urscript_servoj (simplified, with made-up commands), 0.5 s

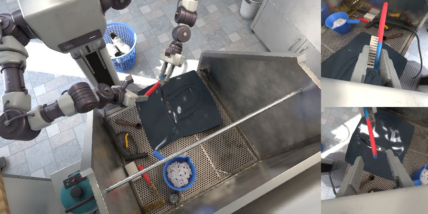R joints 81 17 -82 111 -57 -3 -122, 410 137 273, -7 66 -75, 85 43 29, 52. L joints 10 99 -60 133 7 7 -143, 367 266 230, 52 -68 -52, -85 -43 -29, 24. Torso joints 839. Camera 811 48 1142, -34 15 -93, 45 89 -2
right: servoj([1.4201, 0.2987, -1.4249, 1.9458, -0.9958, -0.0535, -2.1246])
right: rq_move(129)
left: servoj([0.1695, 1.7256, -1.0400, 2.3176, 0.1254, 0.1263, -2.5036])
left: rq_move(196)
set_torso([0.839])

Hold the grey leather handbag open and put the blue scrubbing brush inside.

right: servoj([1.3786, 0.2134, -1.4589, 1.8875, -0.9718, -0.1094, -2.1463])
right: rq_move(232)
left: servoj([0.1904, 1.7335, -1.0021, 2.3737, 0.0884, 0.0745, -2.4671])
left: rq_move(254)
